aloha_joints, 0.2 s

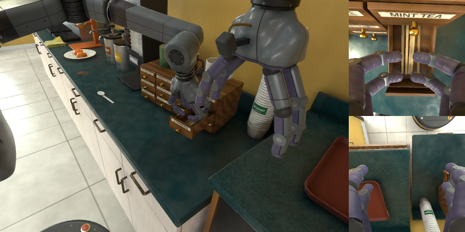R joints -3 125 12 103 -55 89 108, 504 -353 324, 0 0 -100, 0 100 0, 151, tips 22 -87 176, 22 87 176, -22 87 176, -22 -87 176. L joints 104 15 -107 81 -91 75 -13, 649 -70 107, 28 5 -96, 20 -98 0, 17, tips 22 19 156, 22 -18 156, -22 -17 156, -22 17 156. Torso joints 624. Camera 217 -511 531, 51 64 -58, 80 -60 4
[1.808, 0.269, -1.860, 1.407, -1.590, 1.315, -0.230, 0.11, 0.022, 0.019, 0.156, 0.022, -0.018, 0.156, -0.022, -0.017, 0.156, -0.022, 0.017, 0.156, -0.051, 2.174, 0.207, 1.802, -0.955, 1.555, 1.878, 1.00, 0.022, -0.087, 0.176, 0.022, 0.087, 0.176, -0.022, 0.087, 0.176, -0.022, -0.087, 0.176, 0.624]

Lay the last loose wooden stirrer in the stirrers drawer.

[1.830, 0.276, -1.845, 1.422, -1.576, 1.339, -0.228, 0.13, 0.022, 0.019, 0.156, 0.022, -0.019, 0.156, -0.022, -0.018, 0.156, -0.022, 0.018, 0.156, -0.049, 2.172, 0.206, 1.804, -0.955, 1.556, 1.879, 1.00, 0.022, -0.087, 0.176, 0.022, 0.087, 0.176, -0.022, 0.087, 0.176, -0.022, -0.087, 0.176, 0.624]
